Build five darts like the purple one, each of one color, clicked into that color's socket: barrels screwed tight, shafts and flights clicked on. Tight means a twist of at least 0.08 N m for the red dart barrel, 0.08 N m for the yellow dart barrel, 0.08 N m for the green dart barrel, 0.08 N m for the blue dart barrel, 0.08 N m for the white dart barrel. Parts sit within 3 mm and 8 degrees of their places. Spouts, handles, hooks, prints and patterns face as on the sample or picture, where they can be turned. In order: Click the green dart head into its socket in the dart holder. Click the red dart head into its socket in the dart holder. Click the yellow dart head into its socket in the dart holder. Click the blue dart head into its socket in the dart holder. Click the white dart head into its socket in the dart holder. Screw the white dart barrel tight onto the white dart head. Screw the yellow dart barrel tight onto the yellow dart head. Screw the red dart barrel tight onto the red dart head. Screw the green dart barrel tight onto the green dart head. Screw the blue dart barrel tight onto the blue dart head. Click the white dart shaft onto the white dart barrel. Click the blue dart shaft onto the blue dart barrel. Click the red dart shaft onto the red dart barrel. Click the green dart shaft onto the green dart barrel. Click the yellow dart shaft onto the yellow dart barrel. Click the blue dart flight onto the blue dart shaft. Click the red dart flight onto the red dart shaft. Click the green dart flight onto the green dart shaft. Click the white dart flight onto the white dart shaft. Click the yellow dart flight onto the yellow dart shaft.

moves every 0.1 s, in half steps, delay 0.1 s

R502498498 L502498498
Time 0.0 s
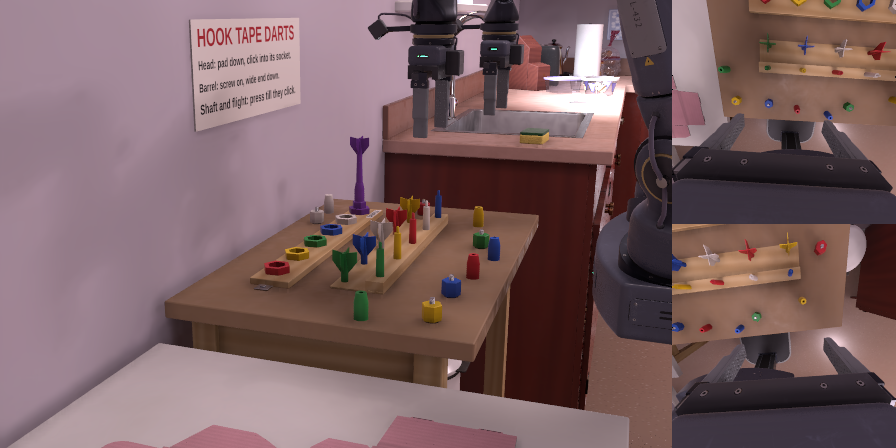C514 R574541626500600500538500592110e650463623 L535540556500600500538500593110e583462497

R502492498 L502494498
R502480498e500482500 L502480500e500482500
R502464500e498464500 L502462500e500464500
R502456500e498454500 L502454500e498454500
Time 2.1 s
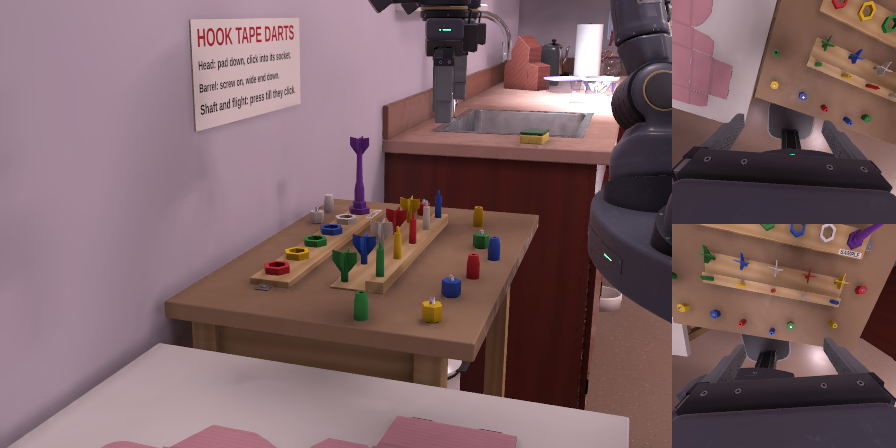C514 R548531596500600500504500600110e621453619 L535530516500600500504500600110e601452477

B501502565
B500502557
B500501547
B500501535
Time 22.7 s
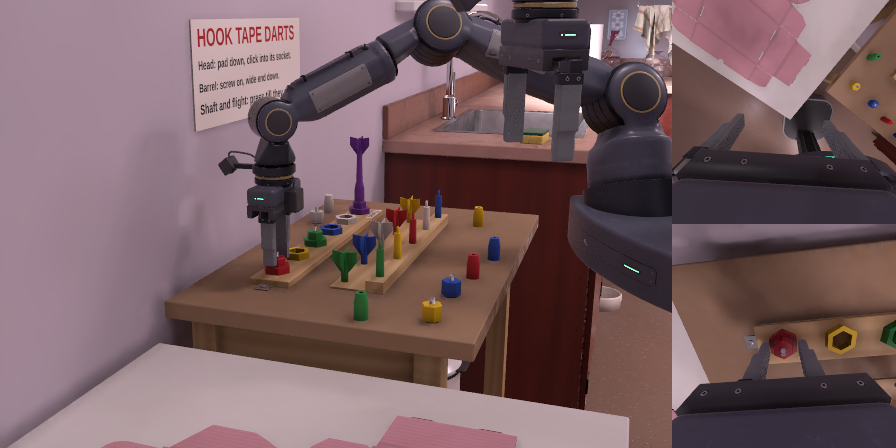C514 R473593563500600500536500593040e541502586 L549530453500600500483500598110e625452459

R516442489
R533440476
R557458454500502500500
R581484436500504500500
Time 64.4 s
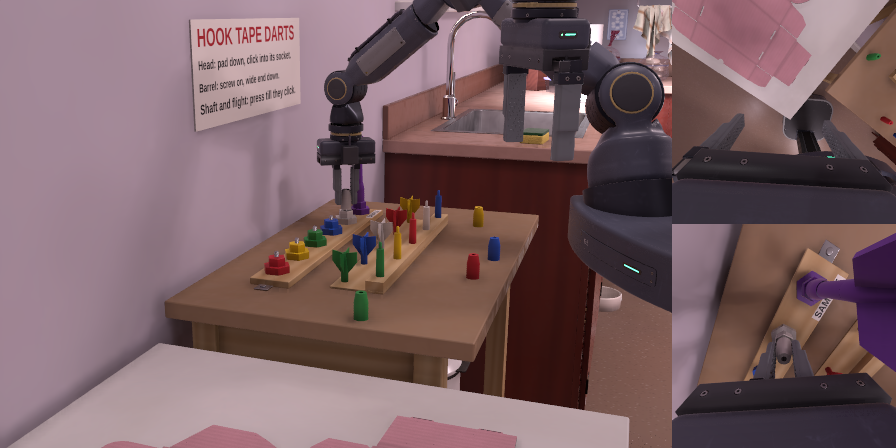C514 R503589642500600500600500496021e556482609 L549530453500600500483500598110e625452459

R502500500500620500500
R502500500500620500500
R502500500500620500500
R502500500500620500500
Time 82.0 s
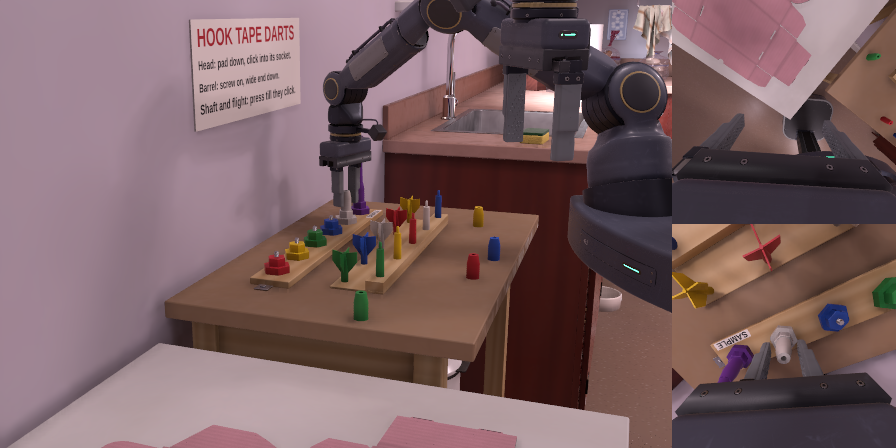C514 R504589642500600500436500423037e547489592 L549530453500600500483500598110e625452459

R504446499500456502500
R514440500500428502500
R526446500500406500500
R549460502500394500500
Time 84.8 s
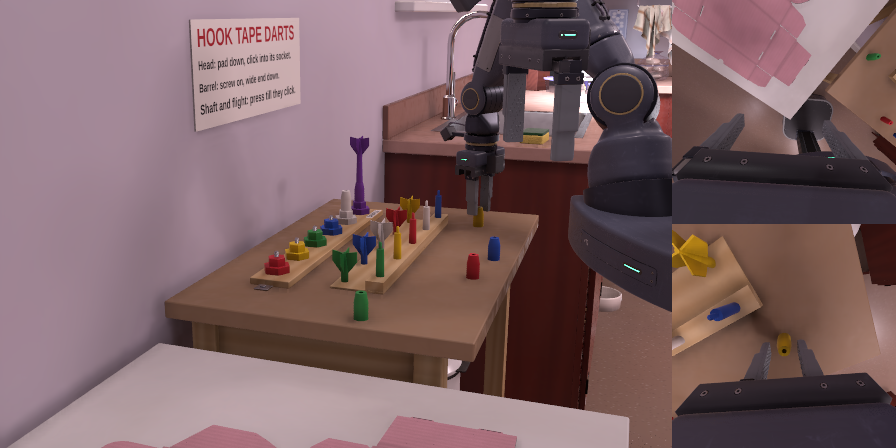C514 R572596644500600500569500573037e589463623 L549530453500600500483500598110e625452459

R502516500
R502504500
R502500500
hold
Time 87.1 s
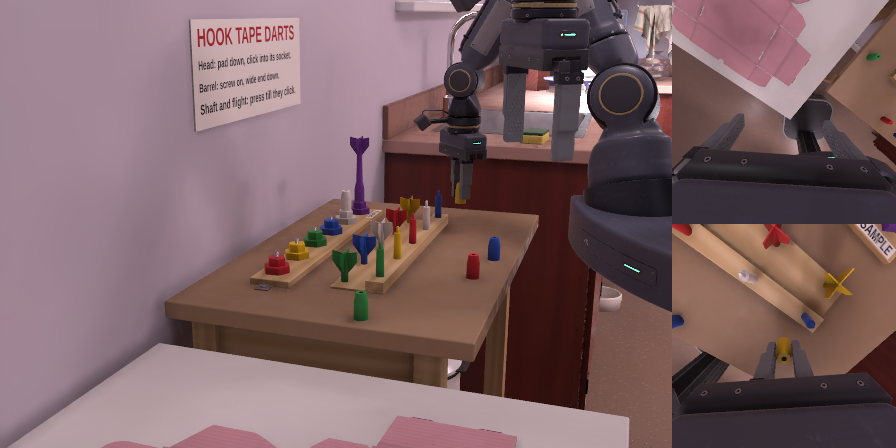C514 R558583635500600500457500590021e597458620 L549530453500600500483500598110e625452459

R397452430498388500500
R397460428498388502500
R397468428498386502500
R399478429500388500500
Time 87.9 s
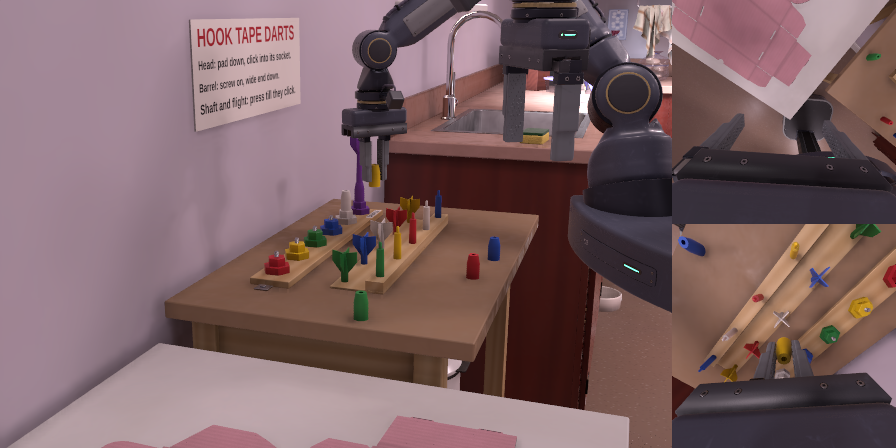C514 R510570603501600500421500438021e572470618 L549530453500600500483500598110e625452459

R399528429500388502500
R404534433498390502500
R411536439498394502500
R434528454500418502500
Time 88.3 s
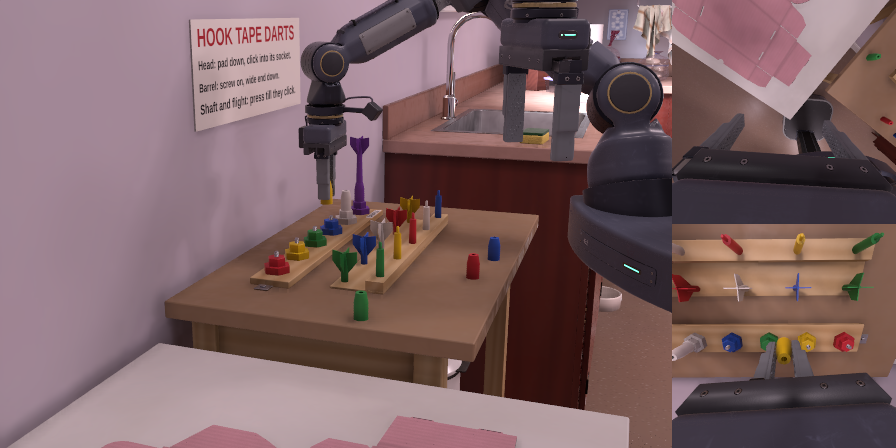C514 R489576588501600500491500400021e554487613 L549530453500600500483500598110e625452459

R459518470500446502500
R482506489500474502500
hold
hold
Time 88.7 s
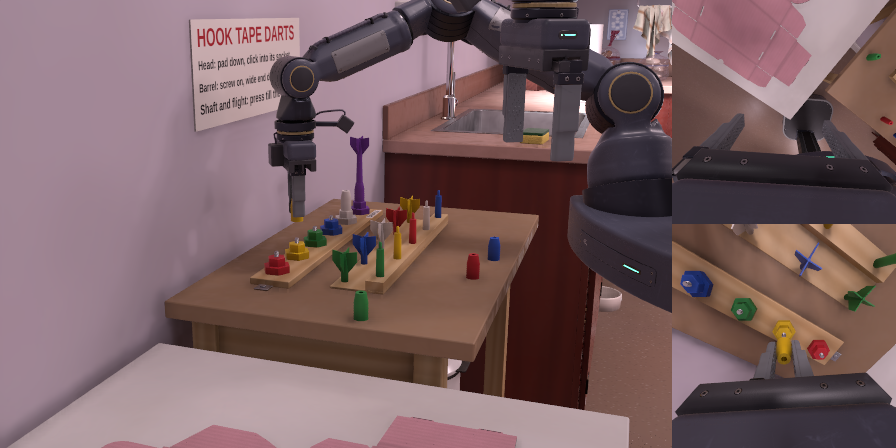C514 R481579583500600500525500403021e549493610 L549530453500600500483500599110e625452459

hold
R502516500
R502534500
R502538500
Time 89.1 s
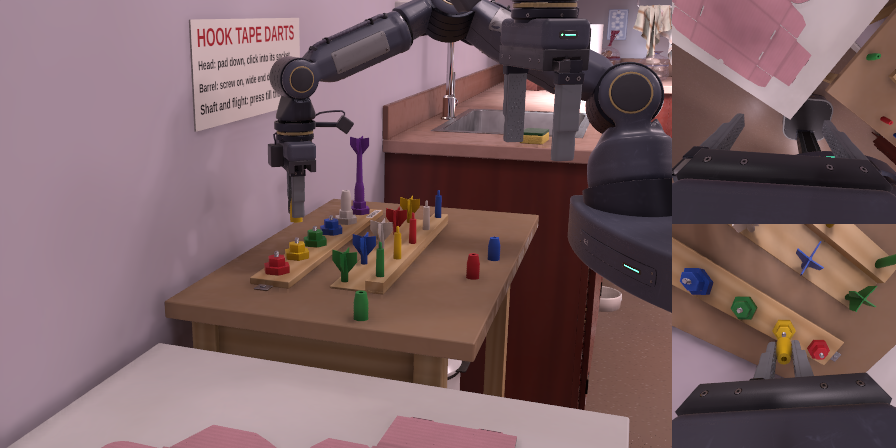C514 R481581583500600500526500403021e549494610 L549530453500600500483500598110e625452459

R502528500
R502522500e493518505
R502516502
R502510502
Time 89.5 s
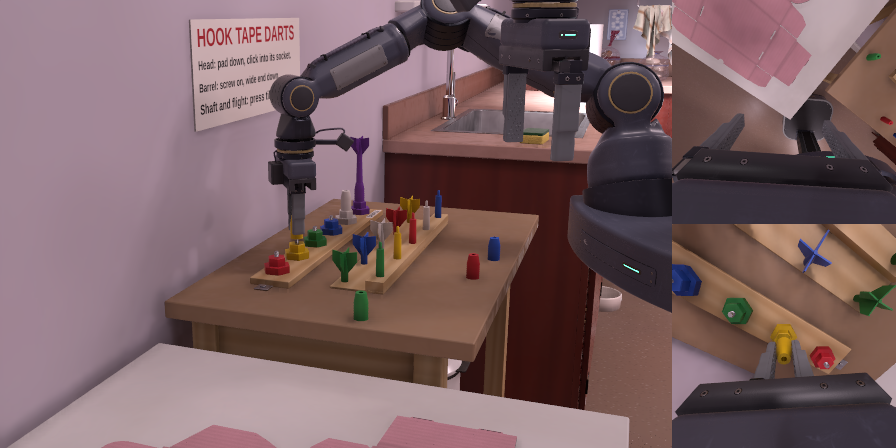C514 R481588582500600500526500403021e547497610 L549530453500600500483500599110e625452459

hold
hold
R502504500500528500500
R502504500500560500500
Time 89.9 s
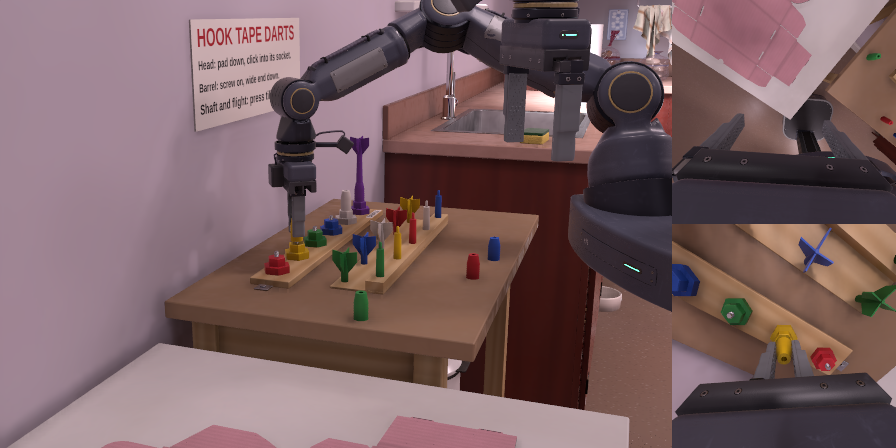C514 R481588583500600500524500403021e547498610 L549530453500600500483500598110e625452459

R502504500500592500500
R502504500500612500500
R502504500500620500500
R502504500500622500500
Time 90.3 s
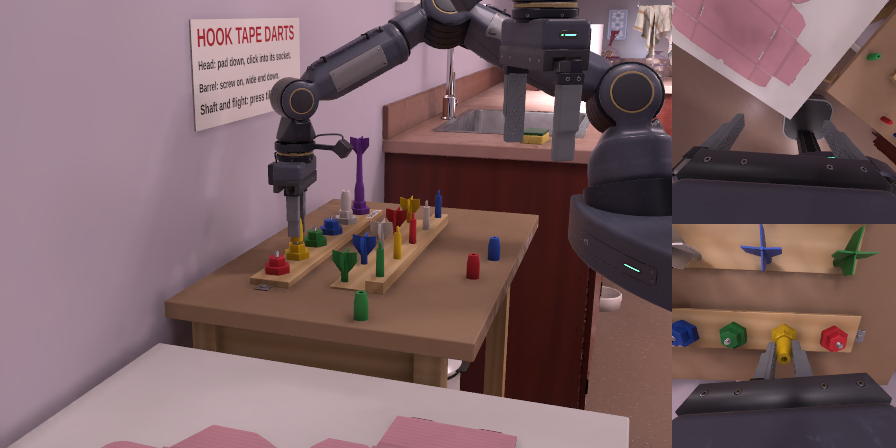C514 R481588583500600500466500406021e547496608 L549530453500600500483500598110e625452459

R502504500498622500500
R502504500498624500500
R502504500500622500500
R502504498500624500500
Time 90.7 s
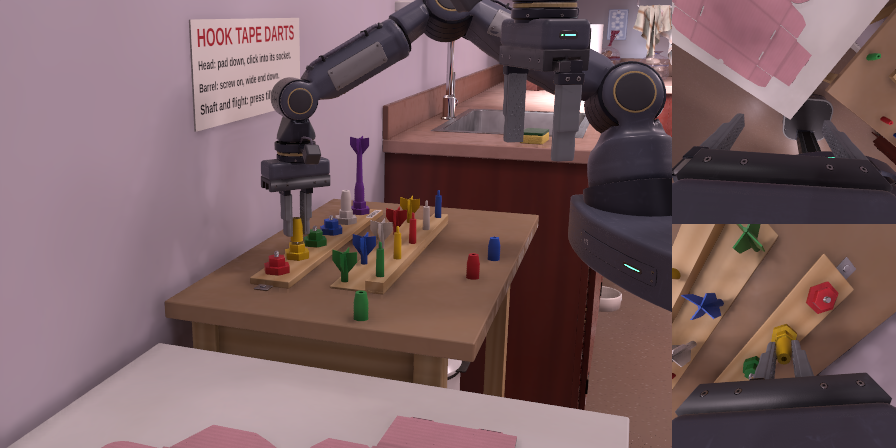C514 R481588583500600500403500477021e547492601 L549530453500600500483500598110e625452459

R502504500500626500500
R500504500500624500500
R500504500500624500500
R500504500500624502500
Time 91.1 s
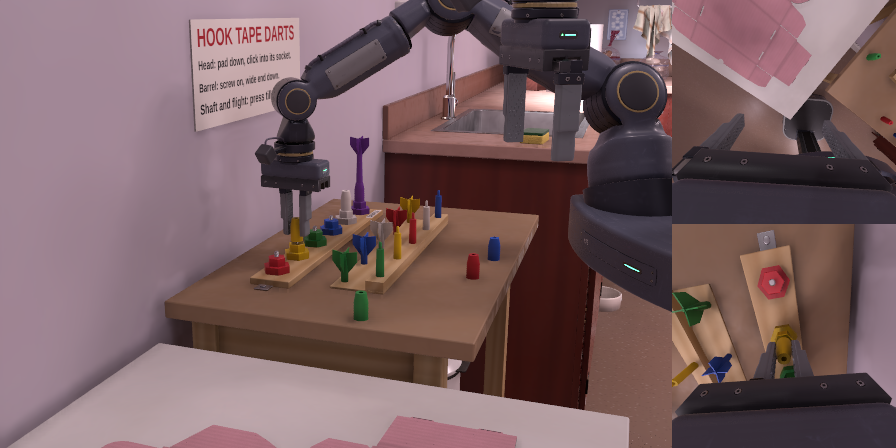C514 R481588583501600500421500561021e547490596 L549530453500600500483500598110e625452459

R500504500500624502500
R500504500500624502500
R500504500500624502500
R500504500500622502500
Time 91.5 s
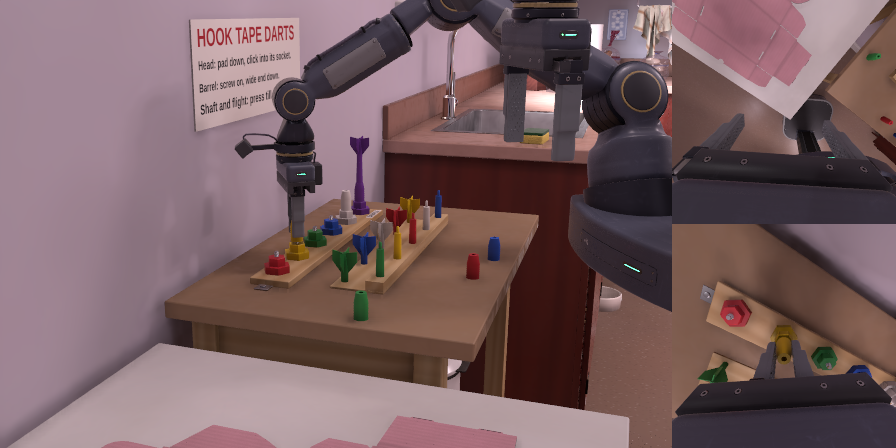C514 R481588583501600500488500599021e547489591 L549530453500600500483500598110e625452459

R500504500500624502500
R502504500500622502500
R502504500500622502500
R502504500500622502500
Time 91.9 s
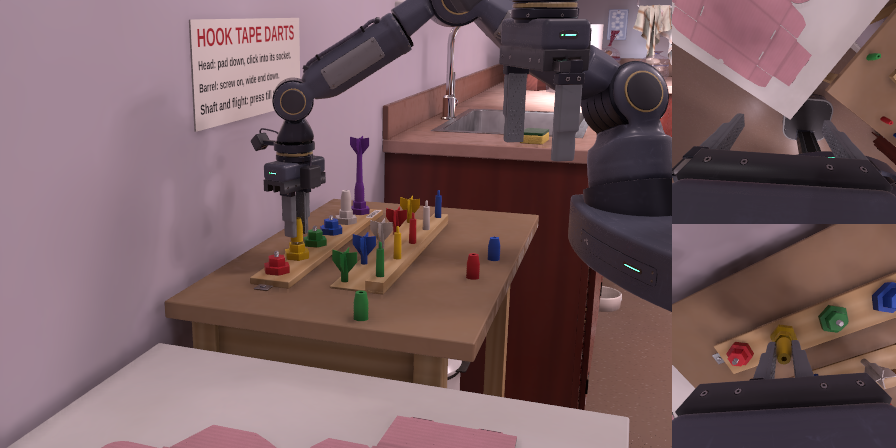C514 R481588583501600500570500572021e547489584 L549530453500600500483500598110e625452459

R502504500500624502500
R502504500500626502500
R502504500500624500500
R502504500500622500500
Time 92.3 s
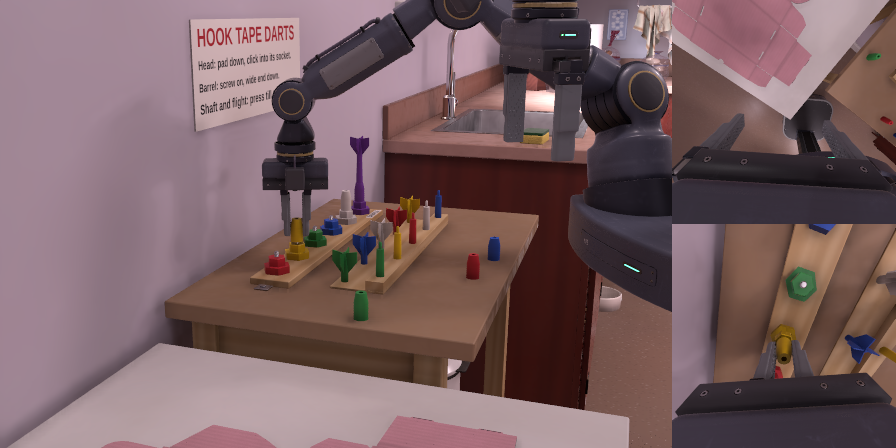C514 R481588583500600500598500479021e547489576 L549530453500600500483500598110e625452459

R502504500500622500500
R502504500500626500500
R502504500500624500500
R502504500500620500500
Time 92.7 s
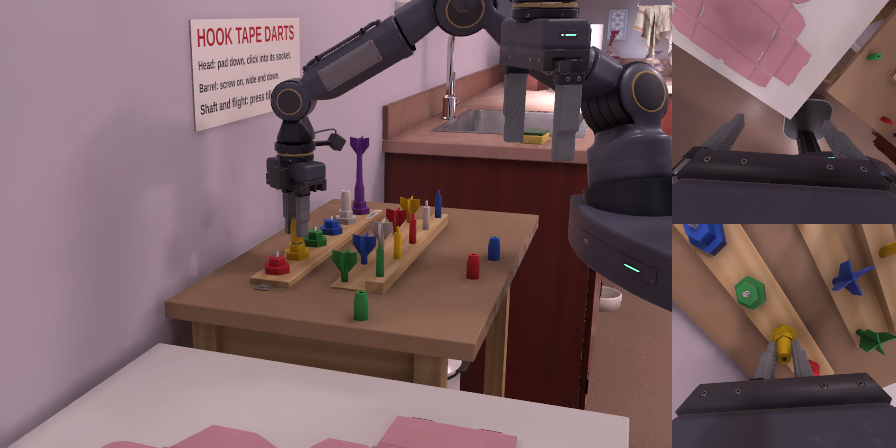C514 R481589583500600500555500417021e548491571 L549530453500600500483500598110e625452459

R502504500500592500500
R502506500500564500500e499522468
R502506502500548500500e498544439
R502504500500530500500e499542443
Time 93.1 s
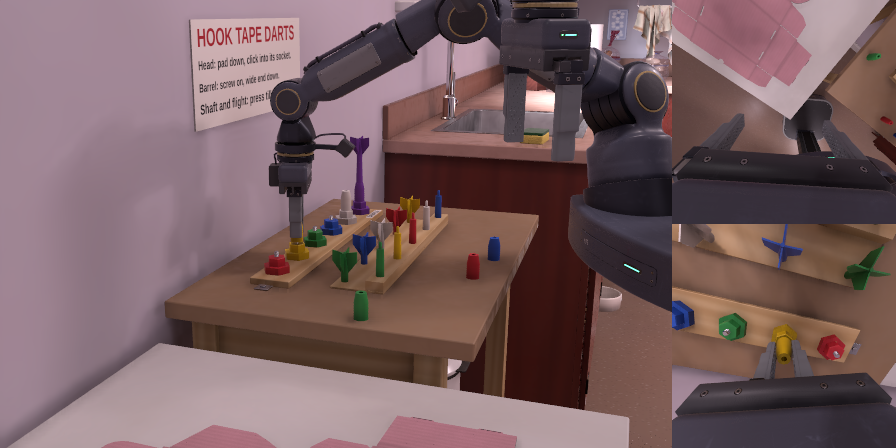C514 R481589583500600499486499401021e548495561 L549530453500600500483500598110e625453459

hold
hold
hold
R502504500500502500510
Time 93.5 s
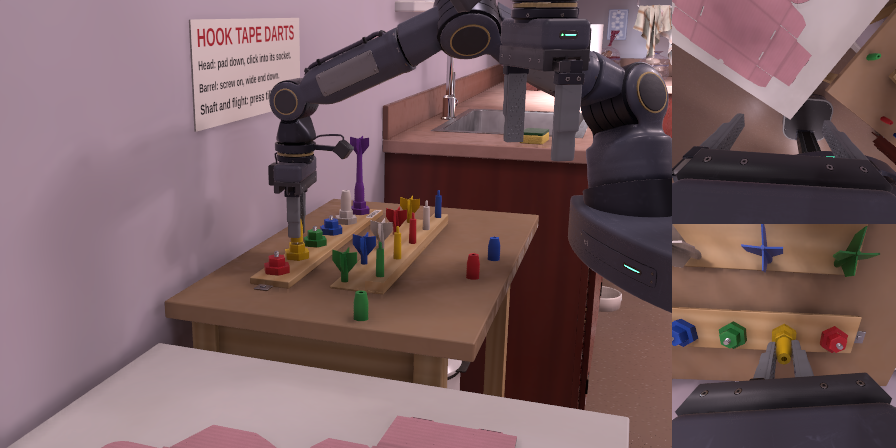C514 R481589582500600500478500403021e548498557 L549530453500600500483500599110e625452459

hold
R502504500500500500500
hold
R502498502500496500500
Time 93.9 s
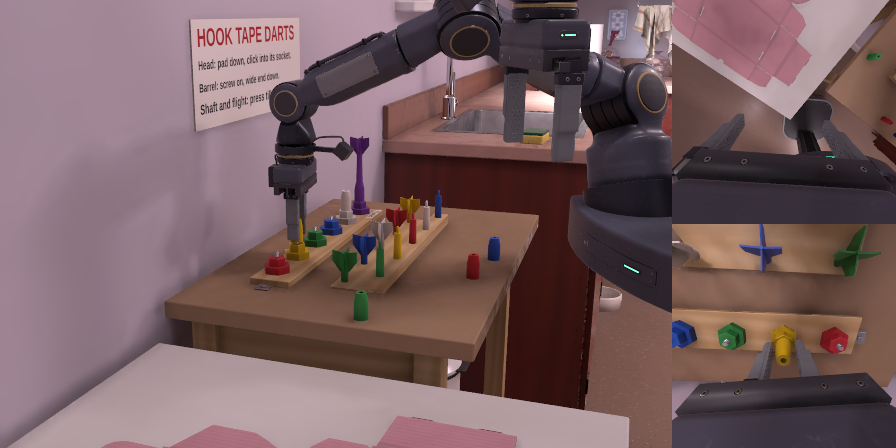C514 R481589582500600500477500403031e548498557 L549530453500600500483500598110e625452459

R502496502500476500500
R502498502500448500500
R500498502500416500500
R500498500500394500500
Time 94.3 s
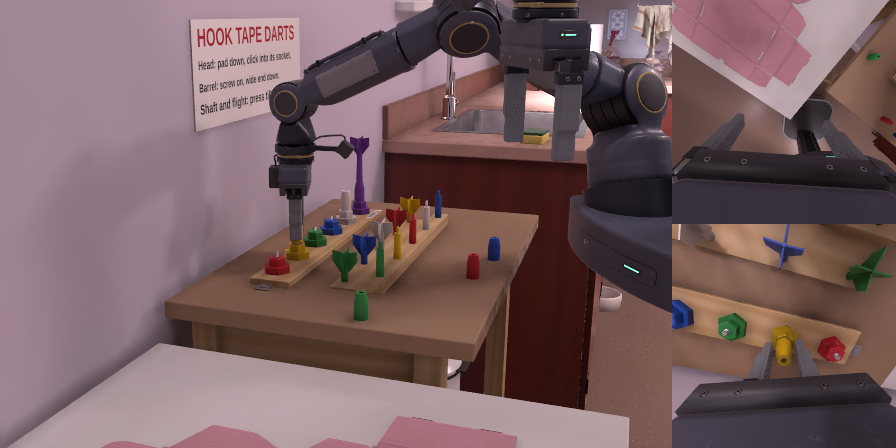C514 R481589583500600500513500401031e548497560 L549530453500600500483500598110e625452459

R502496500500382500500
R502496502500380500500
R502498502500378500500e498488525
R502500500498378500500
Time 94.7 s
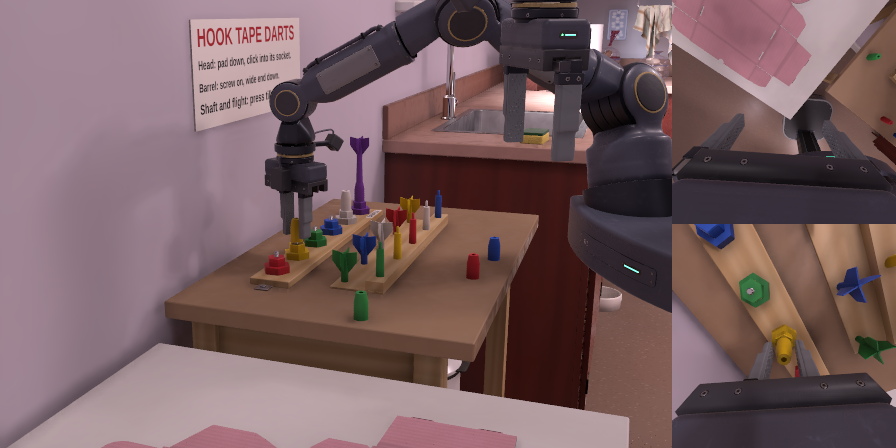C514 R481589583500600501578500438031e548494564 L549530453500600500483500598110e625452459

R502498500498380500500
R502498502500380500500
R502498502500380500500
R502500500500380500500
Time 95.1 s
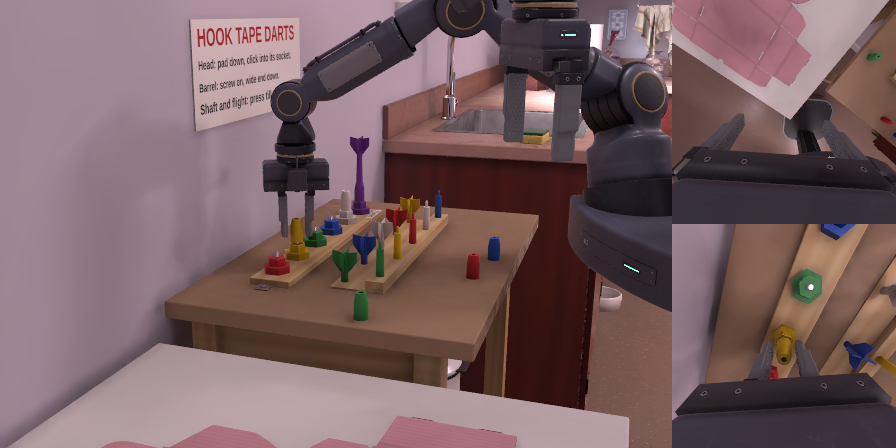C514 R481589583500600500598500522031e548491570 L549530453500600500483500598110e625452459

R500498500500378500500
R502498500500380500500
R502498502500380500500e498500527
R502498502500378500500
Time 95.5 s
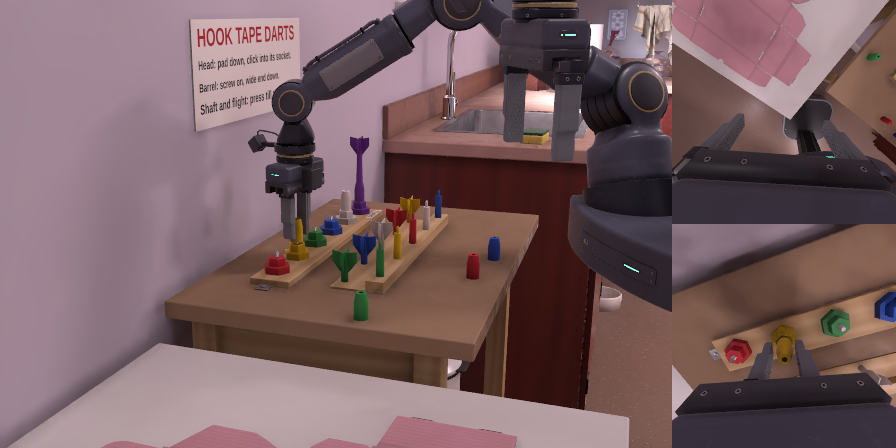C514 R481589582500600500545500589031e548489578 L549530453500600500483500598110e625452459

R502500500500378500500
R502498502500380500500
R502498500500380500500
R502498500500378500500
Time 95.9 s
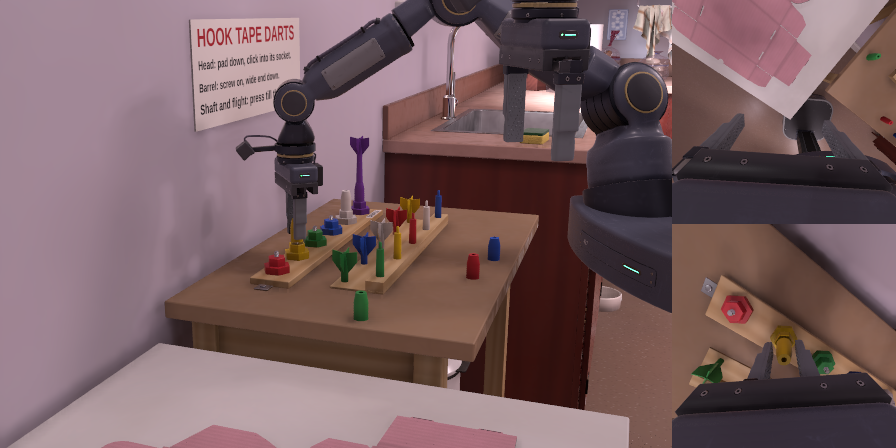C514 R481589583500600500458500591031e548489584 L549530453500600500483500599110e625452459

R502498502500378500500
R502498502500380500500
R502500500500380500500
R502500500500378500500
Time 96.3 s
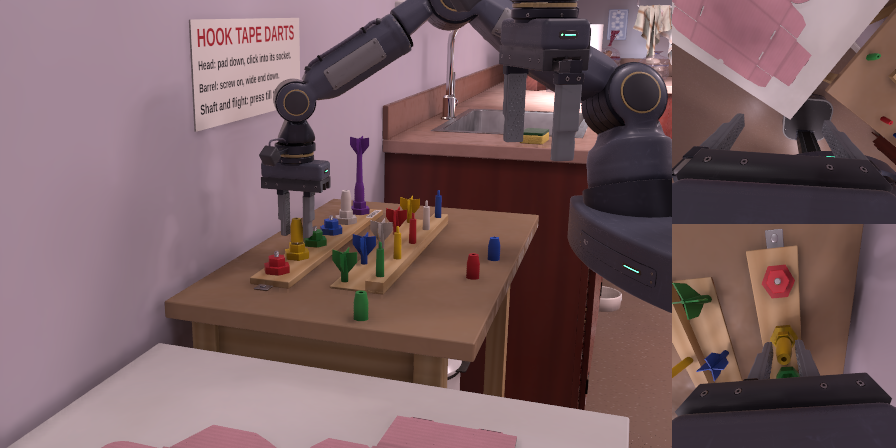C514 R481589583500600500401500514031e547490593 L549530453500600500483500598110e625452459

R502498500500378500500e498508523
R502498500500378500500
R502498500500378500500
R502500502500380500500
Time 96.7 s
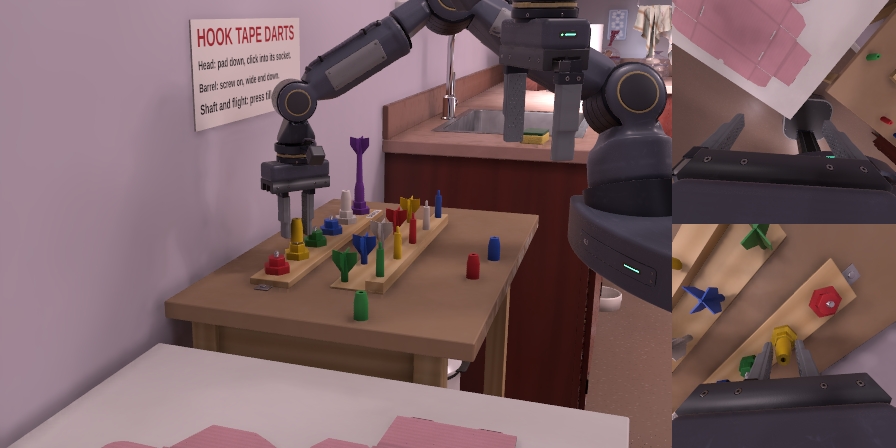C514 R481589583500600500427500431031e547491598 L549530453500600500483500598110e625452459

R502500500500380500500
R502498500500380500484
R502498502500400500500
R502498500498422500500e498516523
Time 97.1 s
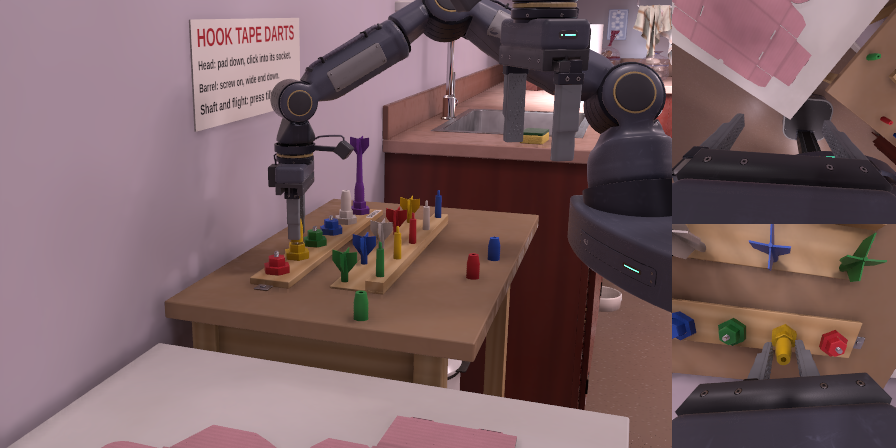C514 R481589582500600500494500400031e547493603 L549530453500600500483500598110e625452459

R502500500498456500500
hold
R502500500500498500500
R502500500500500500493
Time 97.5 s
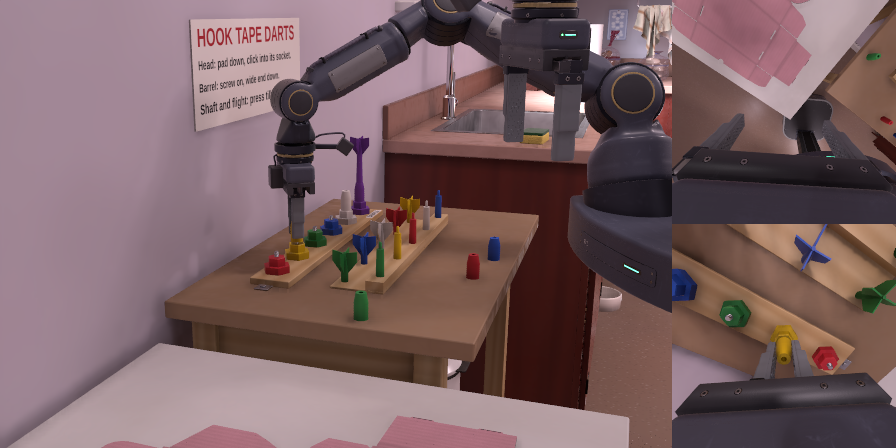C514 R481589583500600500522500402021e547495606 L549530453500600500483500598110e625452459

R502500500500500500504
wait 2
R502500500500528500500
R502500500500558500500
R502500500500588500500
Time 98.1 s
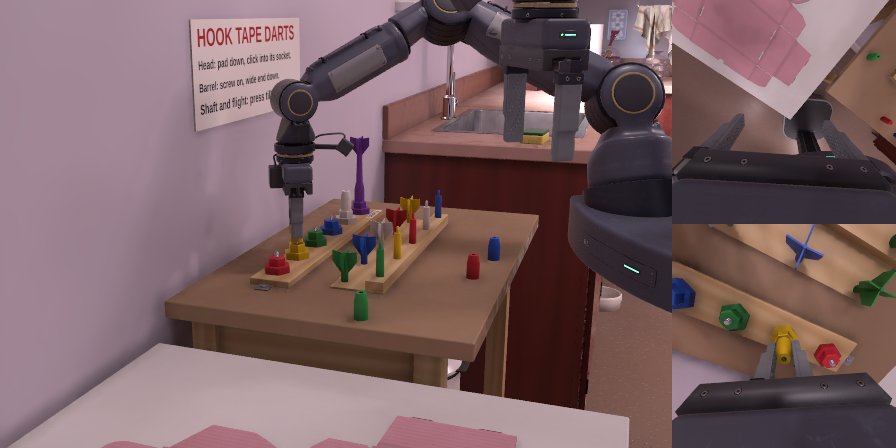C514 R481589583500600500502500400021e547494605 L549530453500600500483500598110e625452459

R502500500500610500500
R502500500500618500500
R502500500500620500500
R502500500500620500500
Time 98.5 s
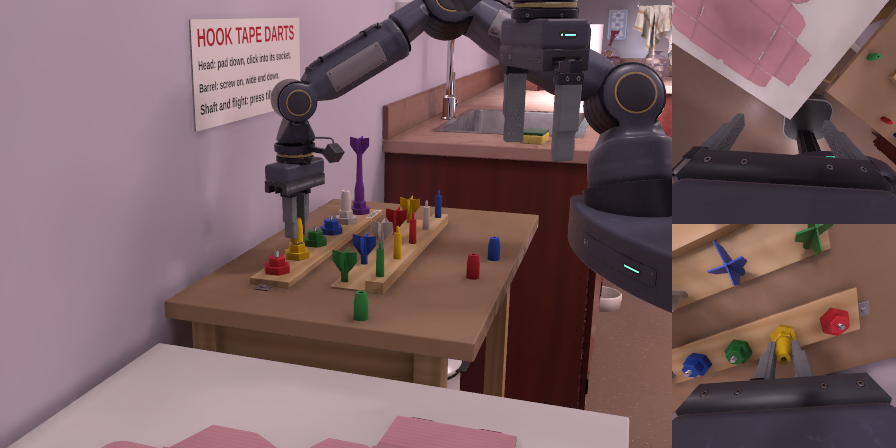C514 R481589583500600500435500424021e547493601 L549530453500600500483500598110e625452459

R502500500500620500500
R502500500500622500500
R502500500500620500500
R502500500500622500500
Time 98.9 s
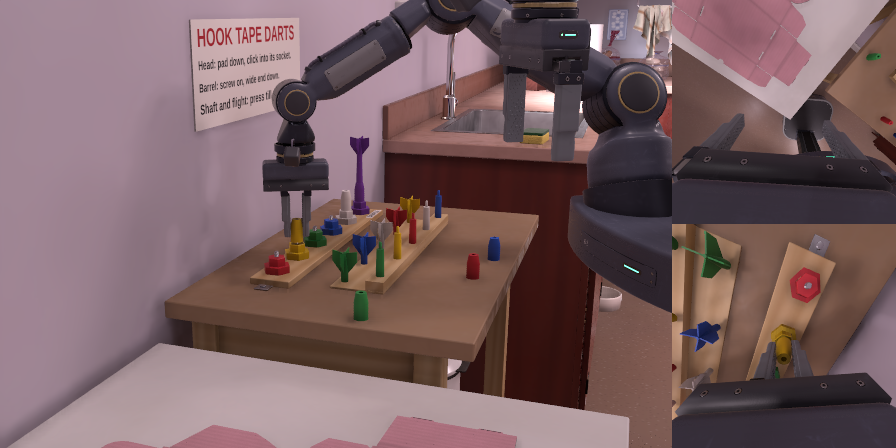C514 R481589583500600500400500503021e547491596 L549530453500600500483500598110e625452459

R502500500500620500500
R502500500500620500500
R502500500500620500500
R502500500500620500500
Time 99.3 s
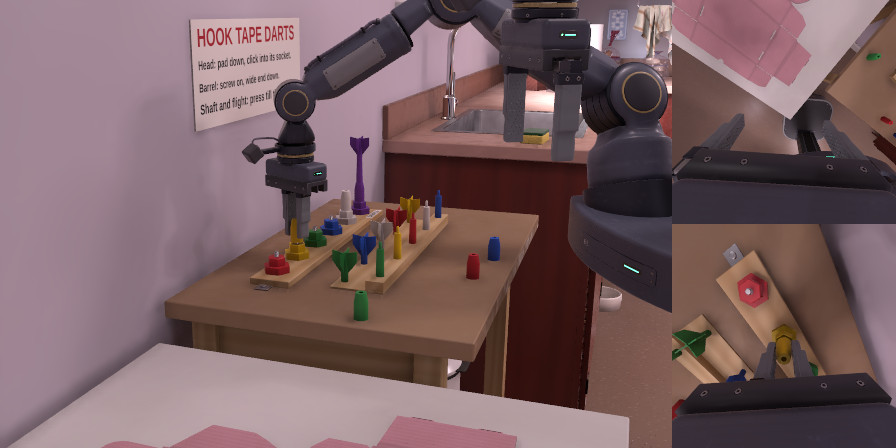C514 R481589583500600500440500580021e547489590 L549530453500600500483500598110e625452459

R500500500502620500500
R500500500502624500500
R500500500500622500500
R500500500500622500500
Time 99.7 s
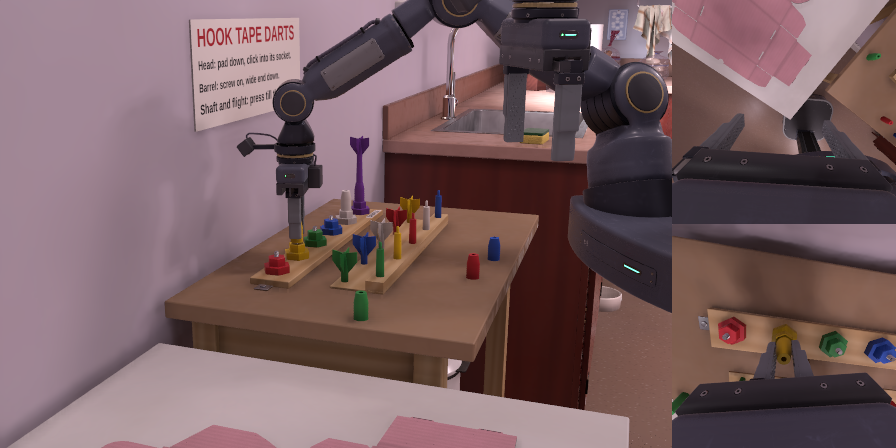C514 R481589583500600500524500597021e547489583 L549530453500600500483500598110e625452459

R502500500500622500500
R502500500500622500500
R502500502500620500500
R502500502500622500500
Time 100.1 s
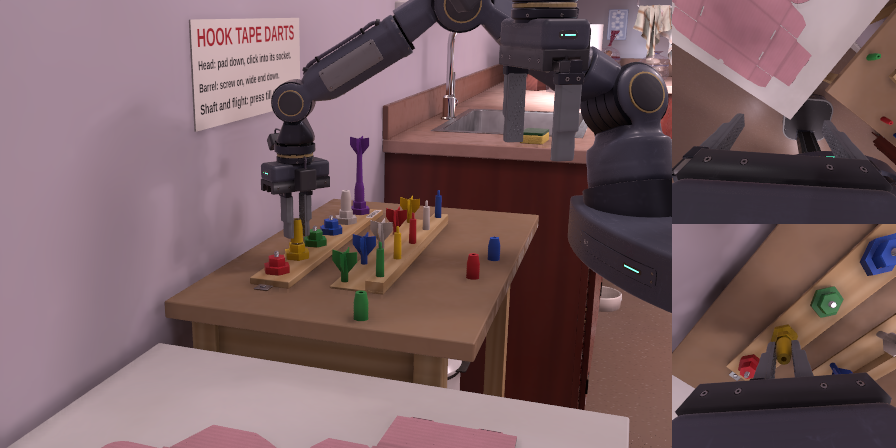C514 R481589582500600500595500532021e548490575 L549530453500600500483500598110e625452459

R502500502500622500500
R502500502500622500500
R502500502500620500500
R502500502500620500500
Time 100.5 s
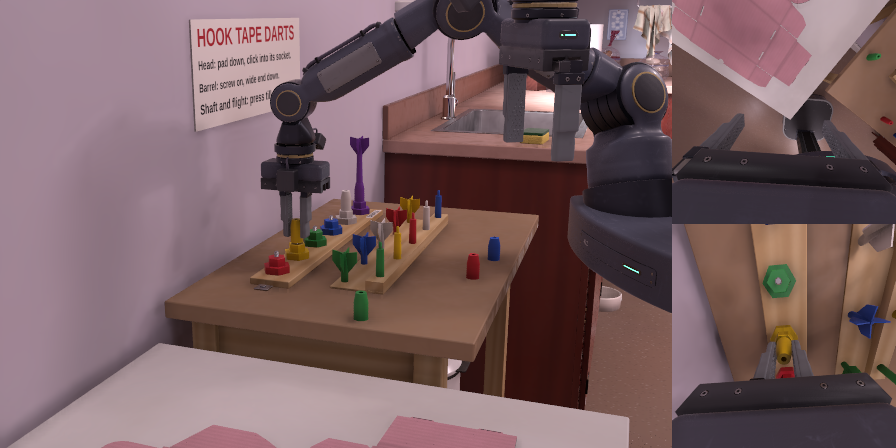C514 R481589582500600500584500445021e548492568 L549530453500600500483500598110e625452459

R502500502500618500500
R502500500500620500500
R502500500500618500510
R502500500500598500500
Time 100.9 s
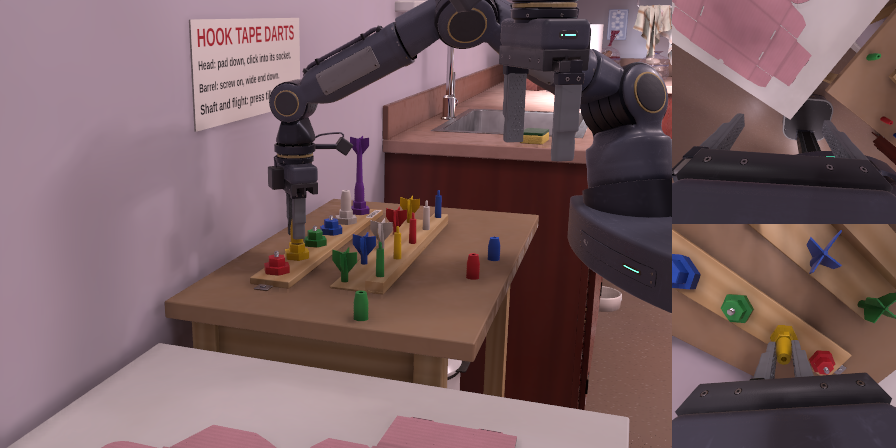C514 R481589583500600500513500401021e548495562 L549530453500600500483500598110e625452459

R502500500500576500500e498526466
R502500502500540500500
hold
hold
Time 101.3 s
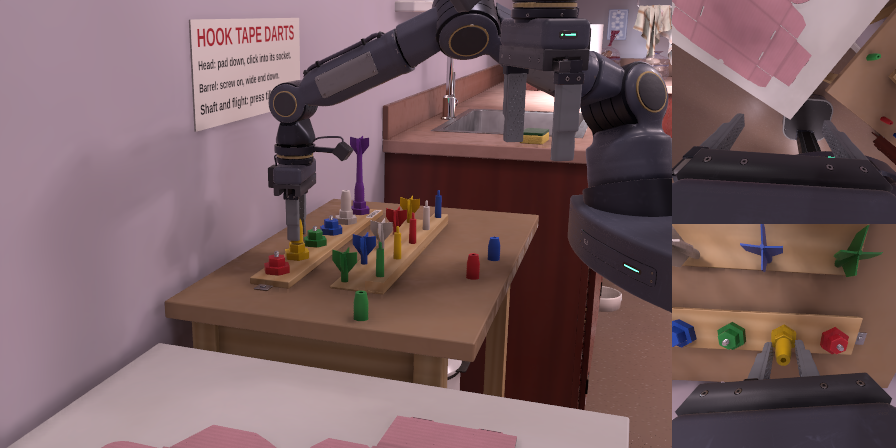C514 R481589582500600500477500403031e548498558 L549530453500600500483500598110e625452459

hold
hold
hold
R502498500500474500500
R502498500500442500500
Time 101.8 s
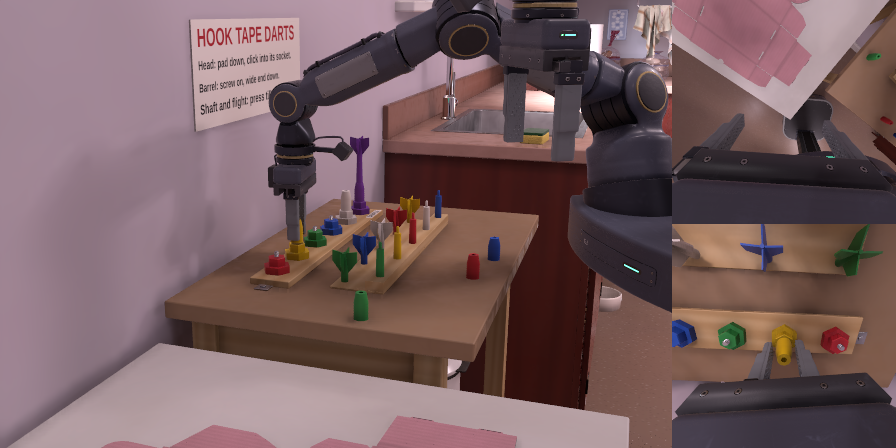C514 R481589583500600500479500402031e548498558 L549530453500600500483500598110e625452459

R502498502500412500500e500494512
R502498502500392500500
R502498500500382500500
R500498500500380502500
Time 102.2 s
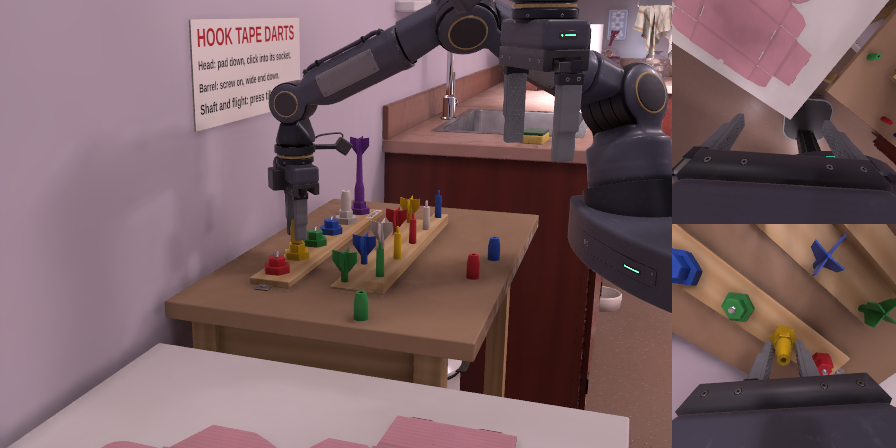C514 R481589582500600500555500417031e548495562 L549530453500600500483500598110e625452459

R502500502500380500500
R502498502500380500500
R502498502498380500500
R502498500500380500500
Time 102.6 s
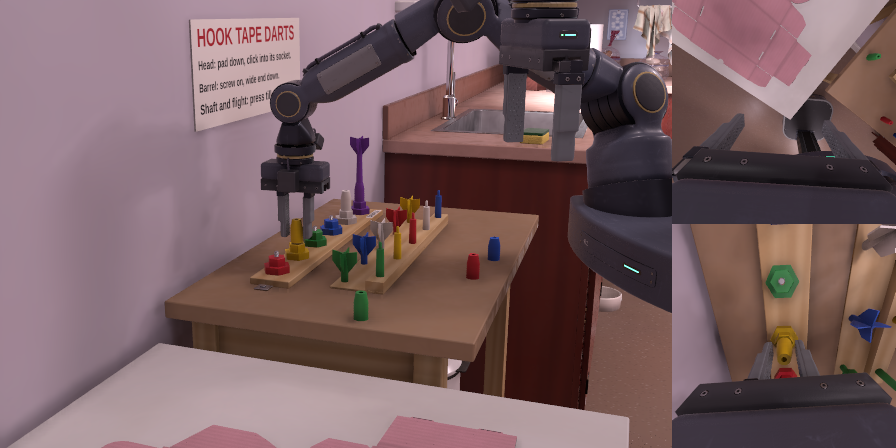C514 R481589582500600500600500491031e548491569 L549530453500600500483500598110e625452459

R502498502500380500500
R502498500500380500500
R502498502500378500500e496498527
R502500500500380500500
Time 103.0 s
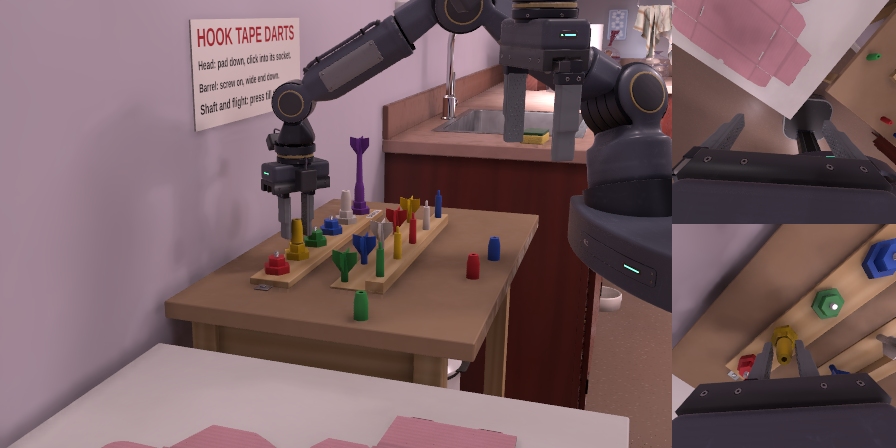C514 R481589582500600500577500564031e548490575 L549530453500600500483500598110e625452459

R502498500500382500500
R502498502500378500500
R502498502500378500500
R502498502500380500500
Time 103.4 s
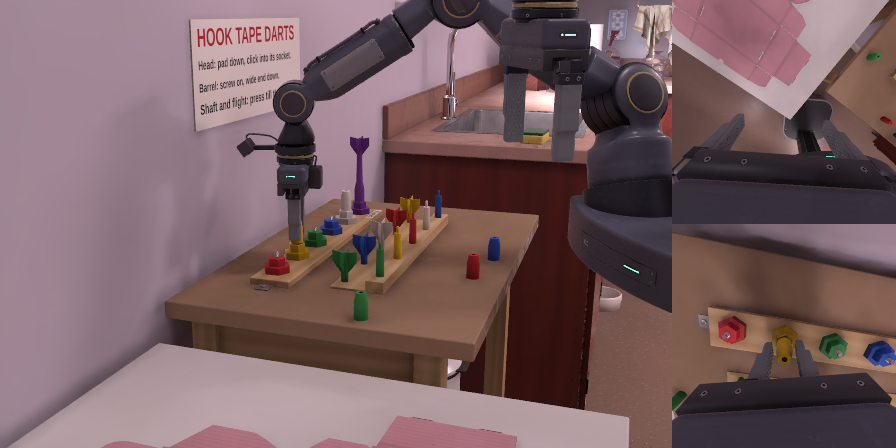C514 R481589583500600500489500599031e547489583 L549530453500600500483500598110e625452459

R502498500500378500500
R502500500500380500500
R502498500500380500500
R502498500500380500500
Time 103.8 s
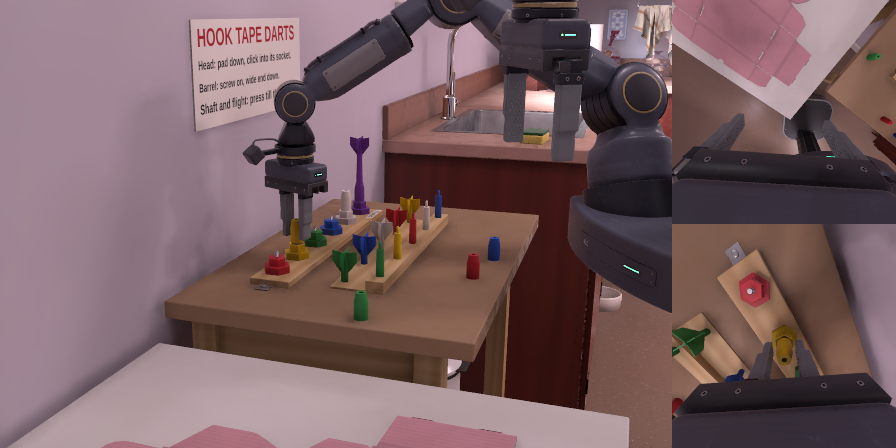C514 R481589583500600500415500553031e547489590 L549530453500600500483500598110e625452459

R502498500500380500500
R502498502500378500500e498508523
R502498502500378500500
R502500500500380500500
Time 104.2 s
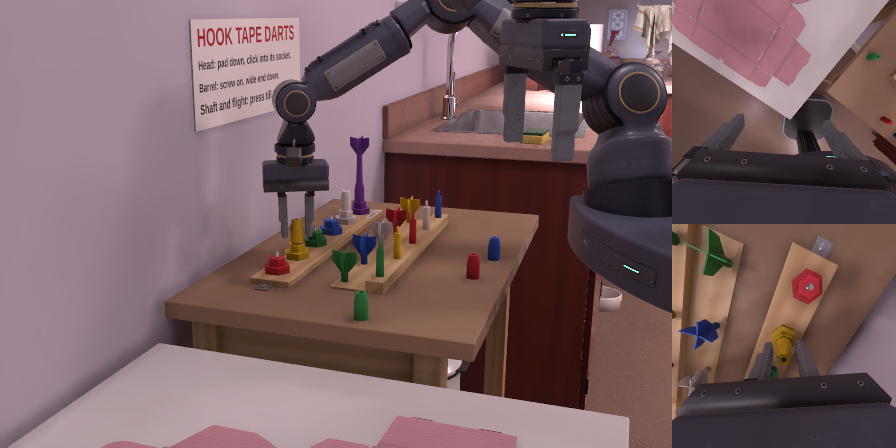C514 R481589583500600500406500467031e547491596 L549530453500600500483500598110e625452459

R502500500500380500500
R502500500500378500500
R502498500498378500500
R502498500498384500484
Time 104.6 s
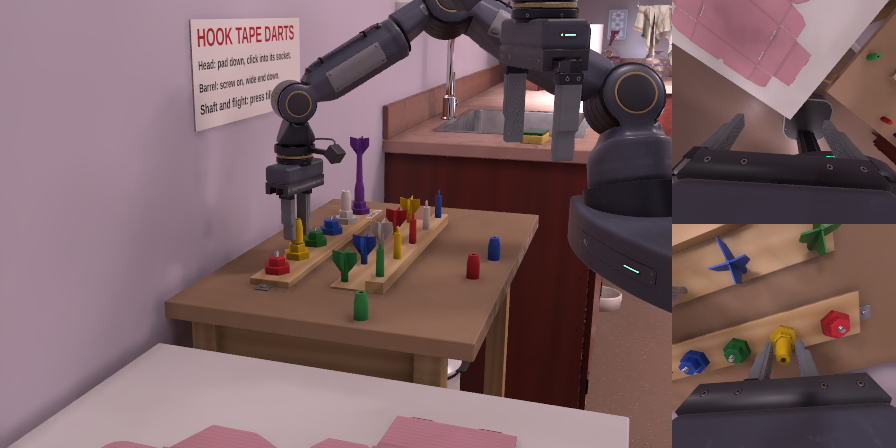C514 R481589582500600500466500406031e547493602 L549530453500600500483500598110e625452459

R502498502500400500500
R502500500500426500500e500514522
R502498500500458500500
hold
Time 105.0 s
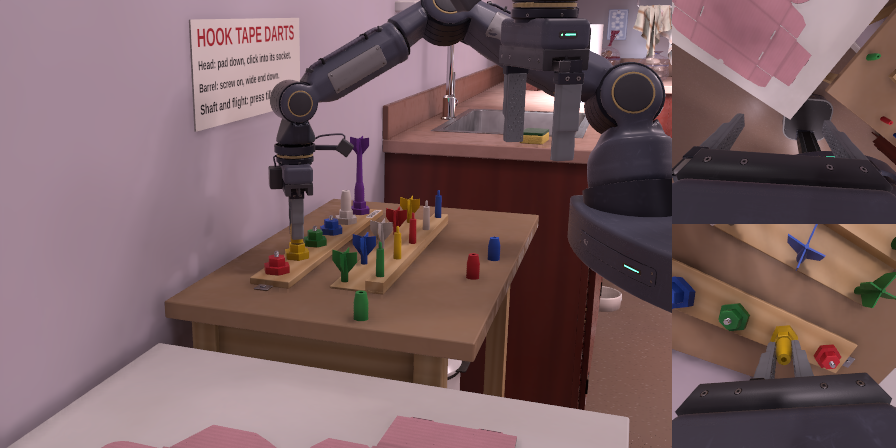C514 R481589583500600500520500402021e547495605 L549530453500600500483500599110e625452459

hold
R502498500500502500493
R502498500500500500504
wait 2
R502500500500528500500
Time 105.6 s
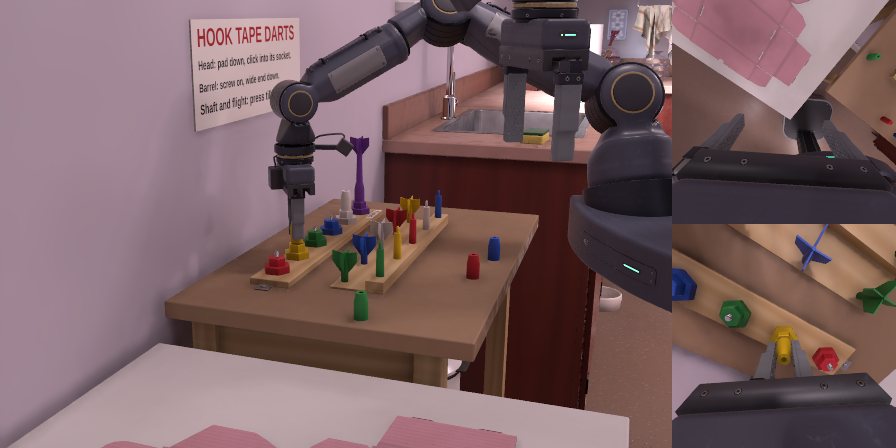C514 R481589583500600500522500402021e547495606 L549530453500600500483500598110e625452459

R502500500500560500500
R502500500500588500500
R502500500500608500500
R502500500500620502500
